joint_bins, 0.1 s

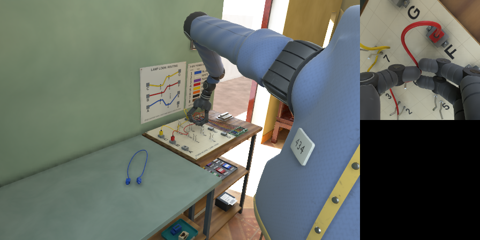R joints 120 68 109 70 56 13 -45, 147 -1125 49, 22 -8 -97, -96 14 -23, 0, tips 0 -11 159, 15 7 161, -15 5 160. Torso joints 742. Base. Camera 399 287 684, -10 -91 -40, -100 9 5

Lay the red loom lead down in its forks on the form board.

127 129 129 127 128 131 129 0 128 128 128 128 128 128 128 128 128 128 128 128 128
